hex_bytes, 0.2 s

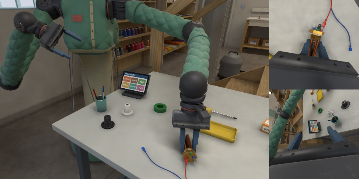R -264 183 812, 88 48 -2, -36 63 -69, 88. L 177 433 476, -3 96 -28, -99 0 11, 27. Camera 1253, 0 43 90, 100 -1 0

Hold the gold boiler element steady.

8E67A790374A6B18E33D37F67FE7FC8068037E3FFF
